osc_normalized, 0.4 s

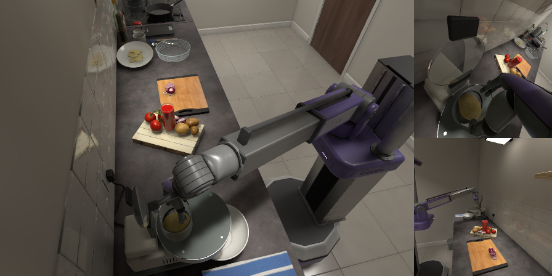R 781 302 283, 0 26 -97, 27 -93 -25, 60, tips 16 10 122, 24 85 123, 6 85 123, -8 31 74, -18 32 65. Camera 776 629 930, -16 -65 -74, -97 22 1

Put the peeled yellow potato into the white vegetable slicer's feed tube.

[-0.004, 0.003, 0.030, -0.003, -0.016, 0.001, -0.30, 0.000, 0.000, 0.000, 0.000, 0.000, 0.000, 0.000, 0.000, 0.000, 0.000, 0.000, 0.020, -0.001, -0.001, 0.030]
